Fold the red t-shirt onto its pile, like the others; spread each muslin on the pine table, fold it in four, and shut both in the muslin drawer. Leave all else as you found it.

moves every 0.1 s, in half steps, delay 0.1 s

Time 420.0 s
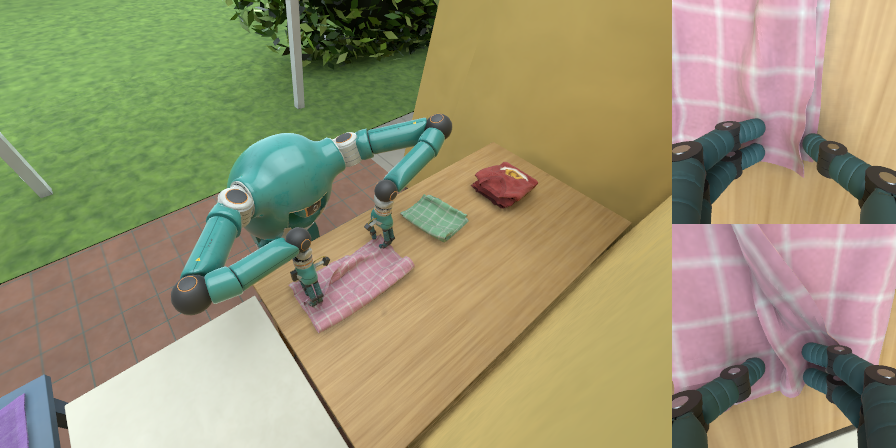C550 R481735369512596476554473420029t500476645i512522646m488523646e416673337 L542735428502600492436507576030t500524645i512477646m488477647e587652485

R488490516507498505500 L497482505504500501500
R486486518511500507500 L497478506504500499500
R488486516511500507500 L497478505504500499500
R492486513509500505500 L496480503
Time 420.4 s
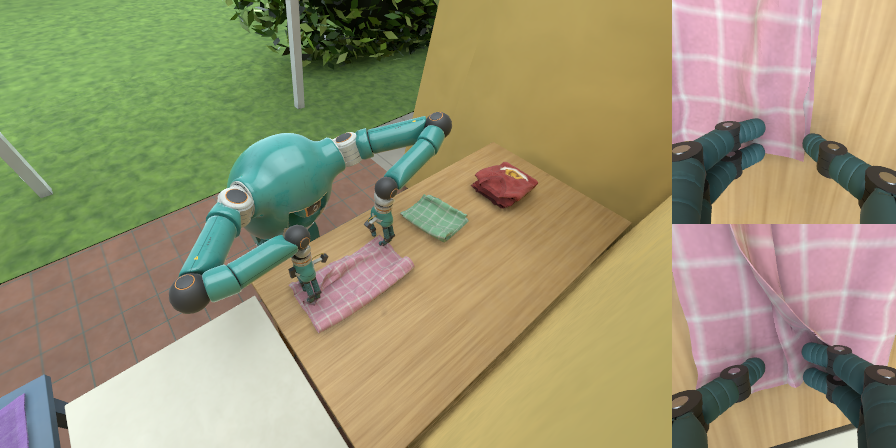C550 R479733372509598481555479419029t500476645i512522646m488523646e415672337 L542731429502600495436505576030t500524645i512477646m488477647e587651486

R493482511506502503500 L498480500502498502500
R491480509506502503500 L498480500
R491480509509502505500 L496482499500498500500
R493478509509502505500 L496482499502498500500
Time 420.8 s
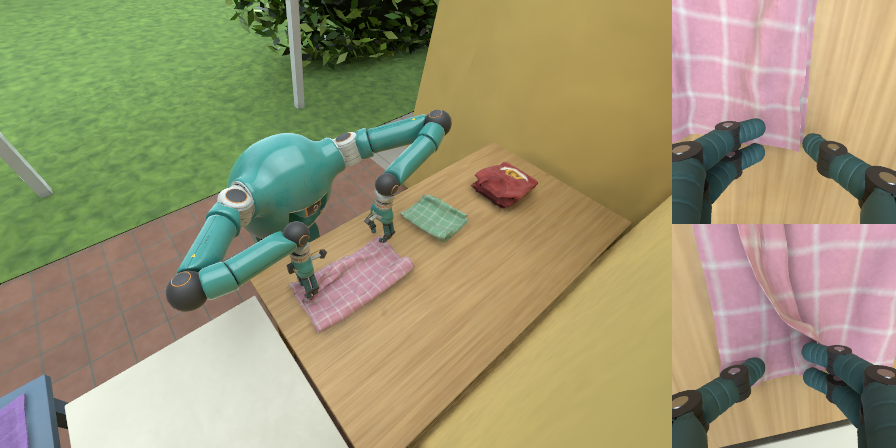C550 R477730374507599486555484418029t500476645i512522646m488523646e414670337 L541728429501600496435504576030t500524645i512477646m488477647e586649487

R495474509506502503500 L496482499502498500500
R497474506506502503500 L494482499500498500500
R497474505506502503500 L494482499500498500500e494486499
R498484502 Le494488499
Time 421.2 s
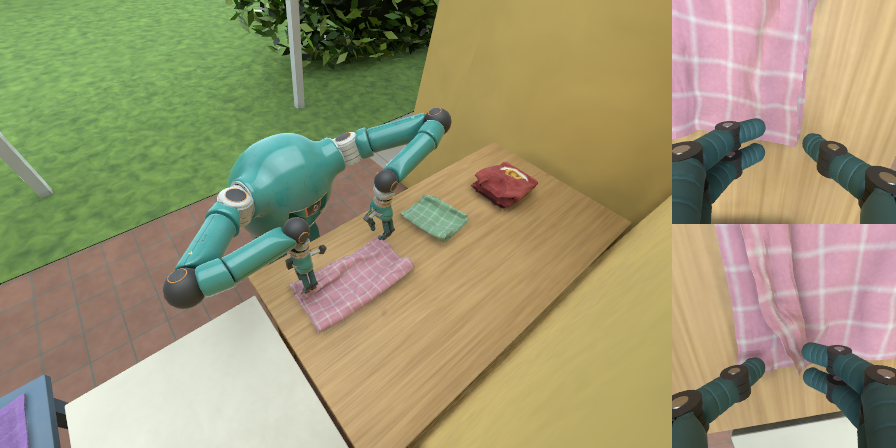C550 R476724376503600492554491416029t500476645i512522646m488523646e413667338 L540723429501600496434503575030t500524645i512477646m488477647e585648486

L500496498
R500500500
hold
R502500498500502500500t500495500i500505500m500505500 L500500500500496500500t500505500i500496500m500496499
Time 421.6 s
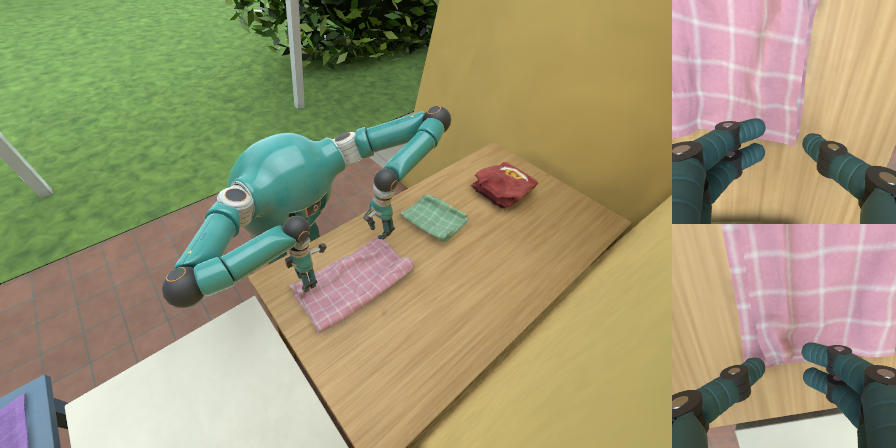C550 R476722376503600493554492416029t500476645i512522646m488523646e413666338 L540722428501600497433503575030t500524645i512477646m488477647e584646486

R509498491502510502500t500492500i500508500m500507500 L498500498500484502500t500508500i500492500m500493499
R518496481502520502500 L495498497502472502500
R523494477502524500500m500504500 L493498495502468500500m500496500
R525496478502522500500t500499500 L493496495500466500500
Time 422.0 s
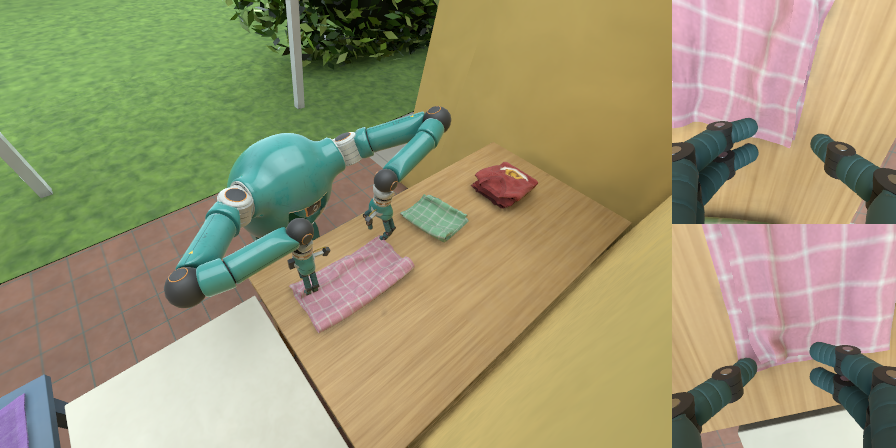C550 R478722374501600494545494411043t500469645i512529646m488529647e414666338 L539722428501600498423502564043t500531645i512470646m488471646e584646485

R526496480502522500500 L491496493500466500500
R528496482502524500500 L489498491500466502500
R530496484502524500500 L487500492500466502500e492488483
R530498486502522500500 L486498490500466502500e489486481
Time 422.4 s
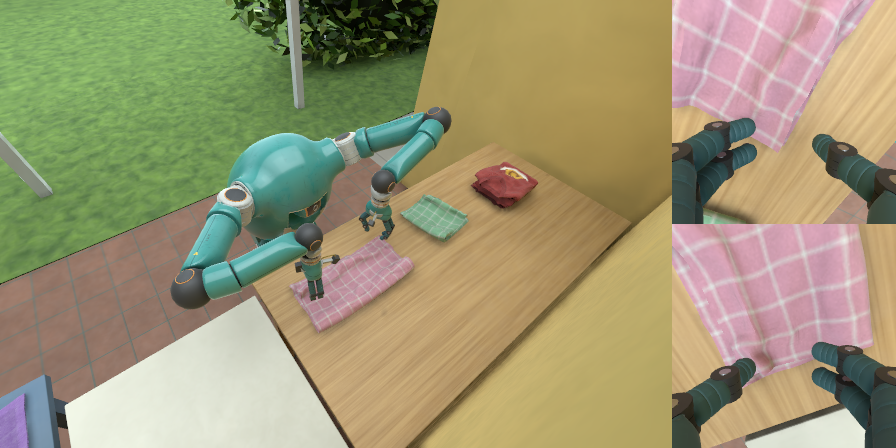C550 R484721369500600495529496404045t500468645i512530646m488530647e417667337 L537721426501600498410501543045t500532645i512469646m488470646e583644482

R529498490502522498500 L486498490500468500500e489488479
R531498490502524498500 L484500488500466500500e491492477
R531498492502524500500 L484500488500466502500e489490479
R531498492502522500500 L484500486500468502500
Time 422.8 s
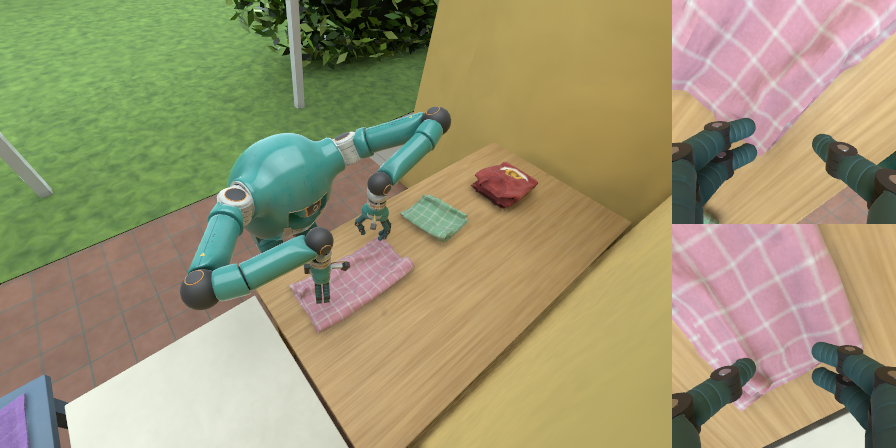C550 R491720367500600497512497401045t500468645i512530646m488530647e423668337 L534721424501600499402501519045t500532645i512469646m488470646e581642478

R533500493502522500500 L482500486500466500500
R533500493502522500500 L480500487502466500500
R532500496502524500500 L480498485502466502500
R532500498502524500500 L482500484500466502500
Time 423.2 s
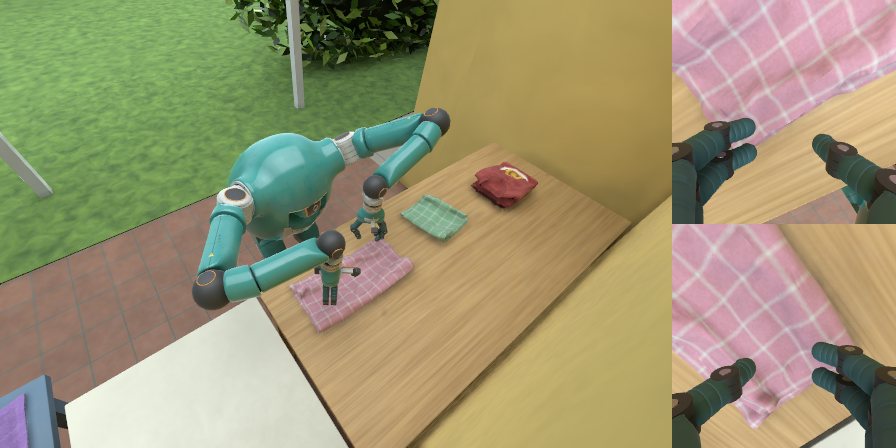C550 R497720366499600498498498400045t500468645i512530646m488530647e429668337 L530721421501600500400501496045t500532645i512469646m488470646e579640472

R532500500502522498500 L482500484500466500500
R533500502502522498500 L480500485500468500500
R535502501502522500500 L477502483500468500500
R537504503500522500500 L475504479500466500500
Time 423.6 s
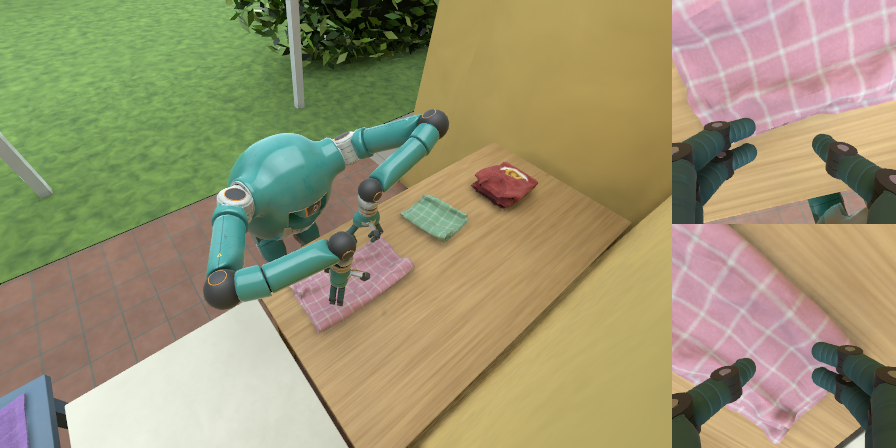C550 R505720366500600500478500402045t500468645i512530646m488530647e435669338 L525721417500600501405500469045t500532645i512469646m488470646e576638467

R541506506500522500500 L473506478498466500500e487506463
R542508508500522500500 L470508476498466500500e487508463
R544510512500522500500 L470510474500466502500e478502461
R544512512500522498500 L468510470500466502500e470494460
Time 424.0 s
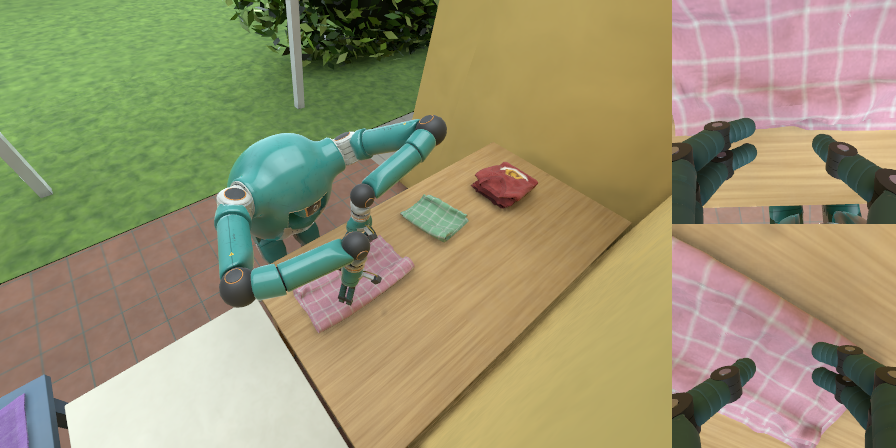C550 R514722368499600501462500407045t500468645i512530646m488530647e444669340 L520723412500600500416500445045t500532645i512469646m488470646e572638459

R546512514500522498500 L465510468500466500500
R549514515500522500500 L463510469500466500500
R551512517498522500500 L463512469498466500500
R547512518498520500500 L468512470498470500500
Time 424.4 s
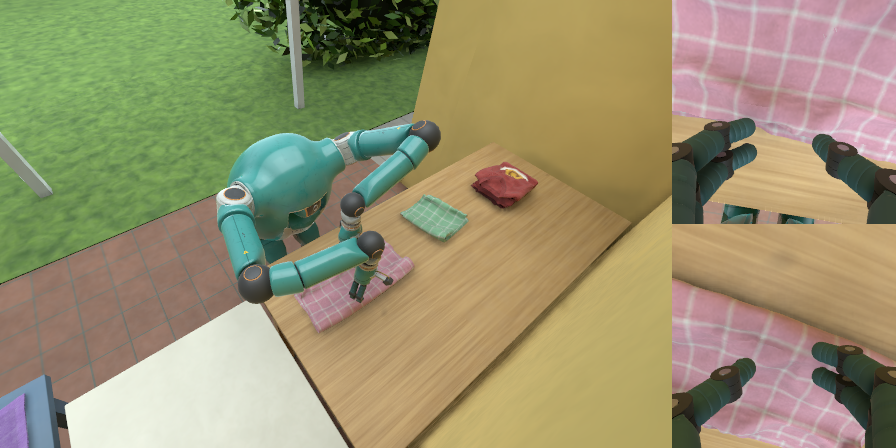C550 R524725371499600501447500415045t500468645i512530646m488530647e453671343 L512725405500600501433500426045t500532645i512469646m488470646e566637450

R528508510500512498500 L479506481500482500500
R508504503
hold
hold
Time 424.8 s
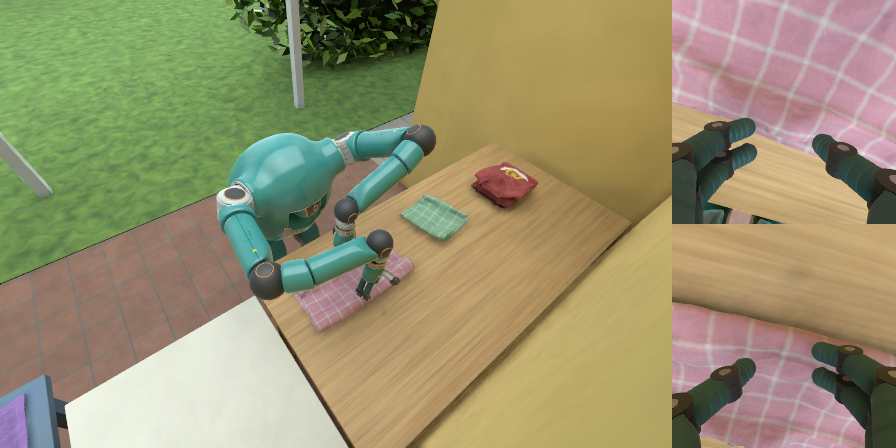C550 R529726373500600500441500419045t500468645i512530646m488530647e459671346 L508726401500600501442500419045t500532645i512469646m488470646e561637444

hold
hold
R500514502e500502500 L502516500
R502526502e502508500 L506530497
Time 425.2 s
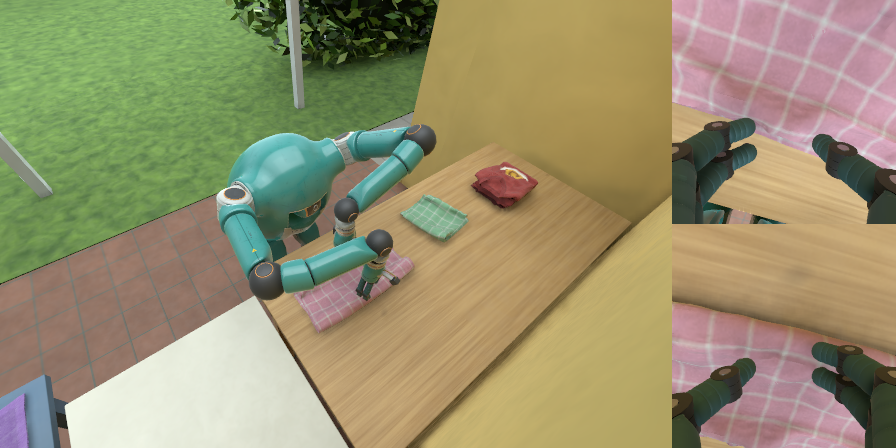C550 R529726373500600500441500419045t500468645i512530646m488530647e459671346 L509726402500600500442500419045t500532645i512469646m488470646e561637444

R502532502e502510500 L504534497
R500534502500498500500 L502532498
R500532502 L500532498
R500534500 L500534500
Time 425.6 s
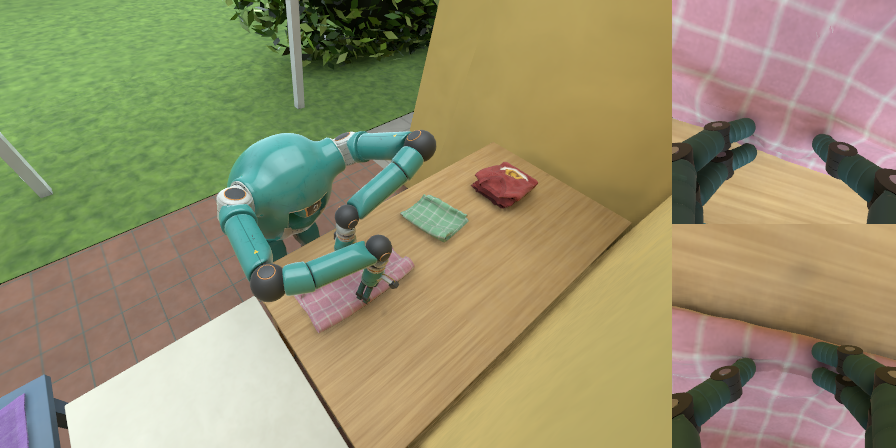C550 R529733373500600500442500419045t500468645i512530646m488530647e460673346 L509733401500600501442500419045t500532645i512469646m488470646e561640442

R500520500 L500520500498500500500
hold
hold
hold
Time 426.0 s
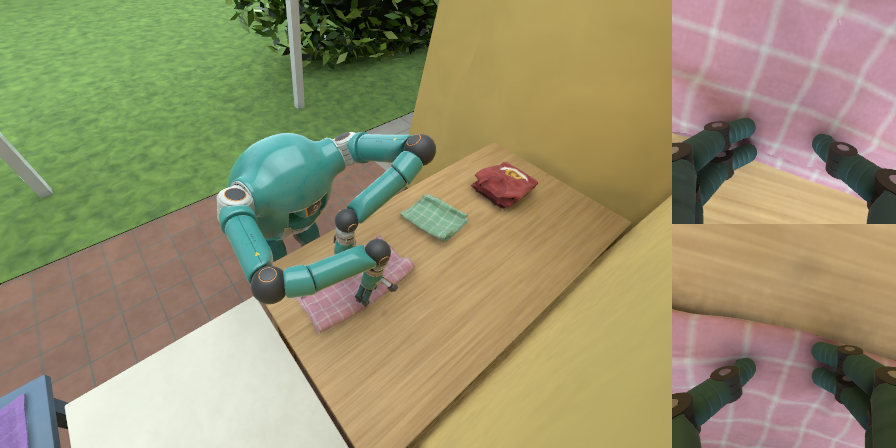C550 R529737374500600500442500419045t500468645i512530646m488530647e460676346 L509737401500600500442500419045t500532645i512469646m488470646e562642440

R502502498 L500502500
R502506498 L500504500
R500508500 L500506500
R498506502 L500506500
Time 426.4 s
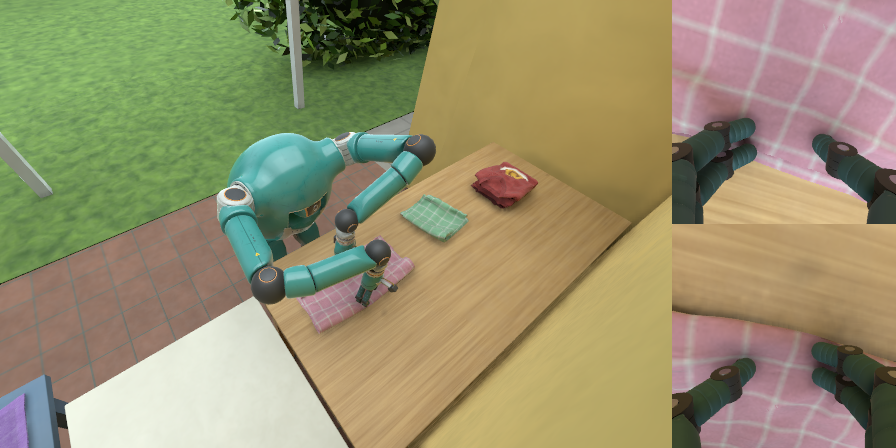C550 R529738373500600500442500419045t500468645i512530646m488530647e460676346 L509738401500600500442500419045t500532645i512469646m488470646e562643440

R500506500 L500506500
R500508500
R500510500 L502506500i500501501m500499501
hold
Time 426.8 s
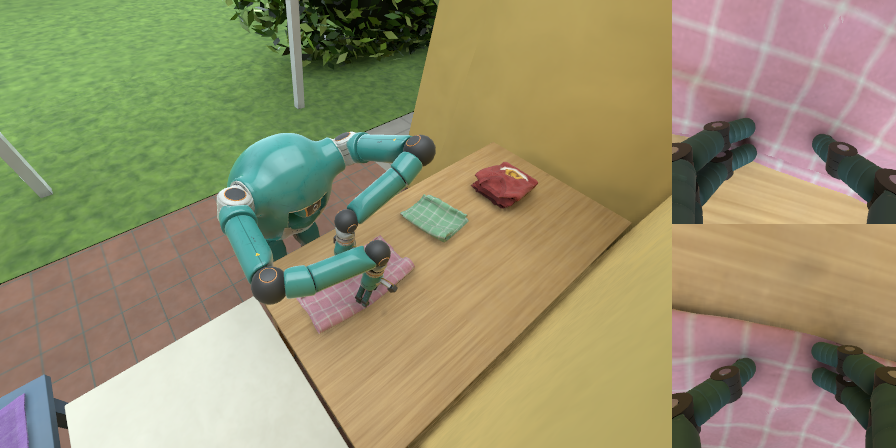C550 R529738373500600500442500419045t500468645i512530646m488530646e460677346 L509738401500600500442500419045t500532645i512469646m488470646e561643440

R500508500
Ri500501501m500500501 Lm500498501
hold
Rt500500501
hold
Lm500497501
Rt500503500i500497500m500497500 Lt500497500i500504500m500502501
Rt500506500i500495500m500495500 Lt500495500i500505500m500504500
Li500505500m500504500
Rt500506500i500495500m500495500 Lt500495500i500505500m500505500
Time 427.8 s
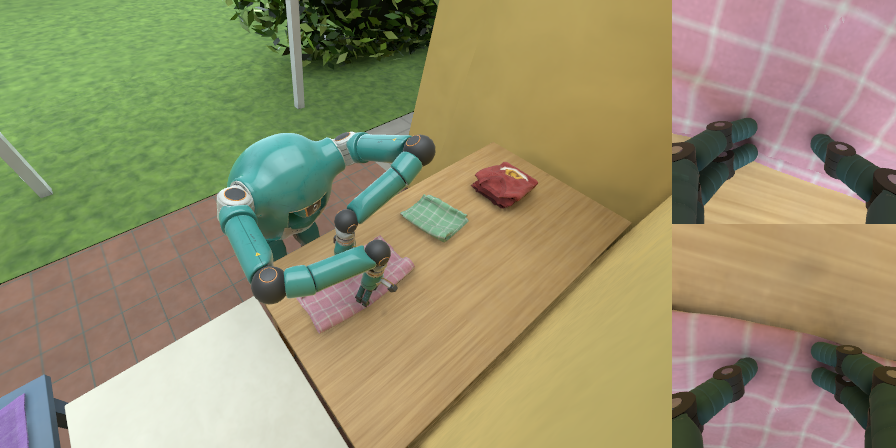C550 R529738374500600500442500419041t500471646i512529647m488529646e460677346 L509738401500600500442500419041t500529645i512471647m488471646e561643440

Rt500506500i500495500m500495500 Lt500495500i500505500
Rt500506500i500495500m500495500 Li500505500m500504500
Rt500506500i500495500m500495500 Lt500495500i500505500m500504500
Rt500506500i500495500m500496500 Lt500496500i500505500
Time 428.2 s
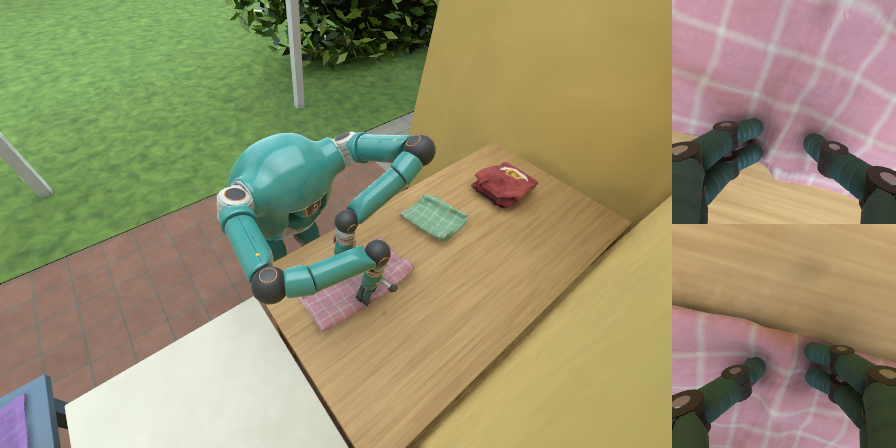C550 R529738374500600500442500419030t500477646i512524647m488524646e460677346 L509738401500600500442500419031t500524645i512476646m488476646e561643440

Rt500506500i500495500m500496500 L500506500t500495500m500504500
Rt500505500i500495500m500496500 Lt500495500i500504500m500503501
Rt500505500i500495500m500496500 Li500504500m500503501
Rt500505500i500495500m500496500 Lt500496500i500504500m500503500
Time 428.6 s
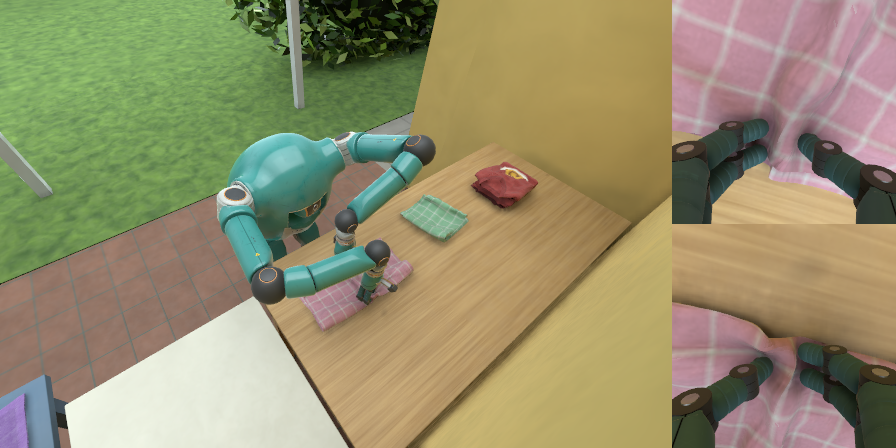C550 R529738374500600500442500419019t500483646i512519647m488520646e460677346 L509738401500600500442500419022t500519645i512480646m488480646e562643440

Rt500506500i500495500m500496500 Lt500495500i500504500m500504500
Rt500501500i500495500m500495500 Li500504500
Ri500495500 Lt500495500i500504500m500503500
Ri500495500m500495500 Lt500495500i500504500m500503500
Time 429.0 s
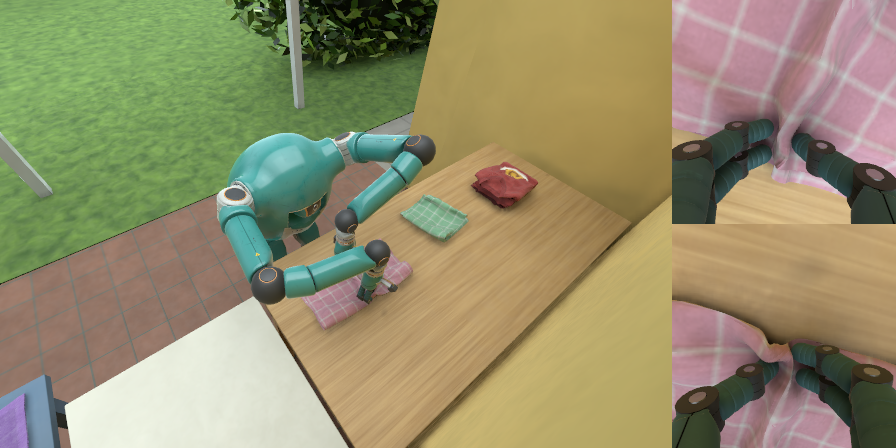C550 R529738374501600500442501419011t500487646i512513647m488516647e460677346 L509738401500600500442500419014t500514645i512484646m488483646e562643440

Ri500495500m500495500 Li500504500m500503501
Ri500495500m500495500 Lt500495500i500504500m500503501
Ri500495500m500495500 Lt500495500i500505500m500504500
Ri500495500m500495500 Lt500499500i500505500m500505500
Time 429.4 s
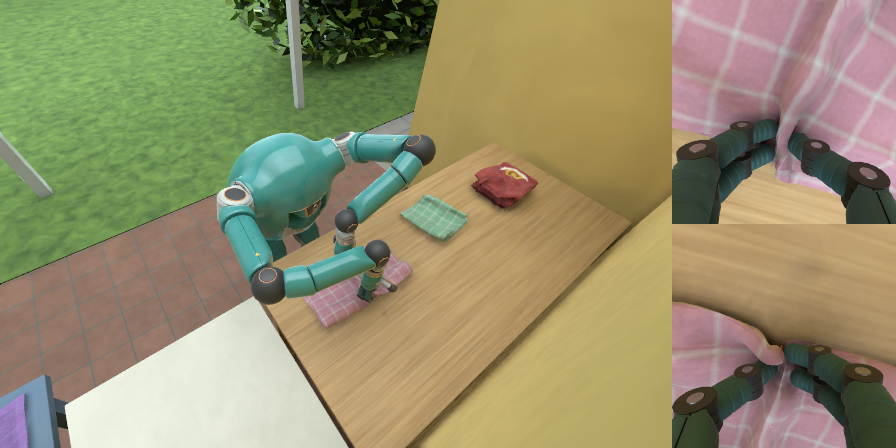C550 R529738374500600500442500419007t500486646i512508647m488512647e460677346 L509738401500600499442499419007t500511646i512487647m488486646e562643440

Ri500495500m500495500 Li500506500m500505500
Ri500495500m500495500 Li500506500m500505500
Rm500495500 Li500506500m500505500
Rm500495500 Li500501499m500506499
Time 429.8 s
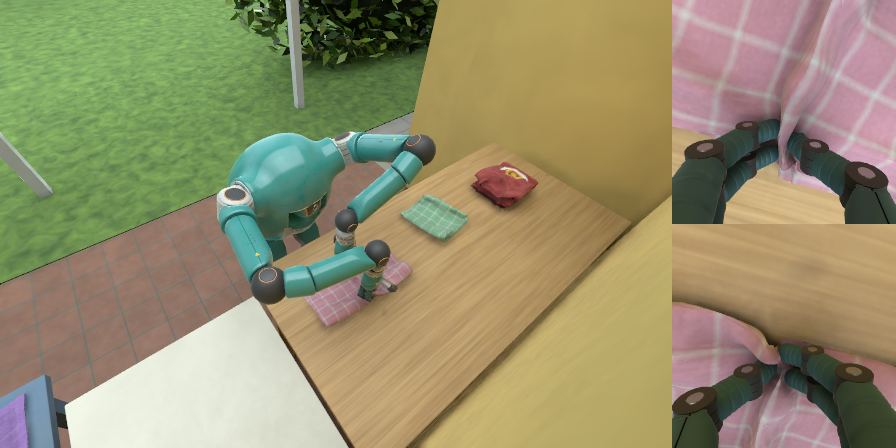C550 R529738374500600500442500419002t500486646i512503647m488507647e460677346 L509737401500600500442499419004t500511646i512491647m488489647e562643440

Rm500494500 Lt500499499m500506499
Rt500507497i500494497m500495497 Lm500506499
Rt500515494i500489495m500491495 Lt500495498i500505499m500503499
Rt500521490i500484492m500486492 Lt500488495i500510496m500508496
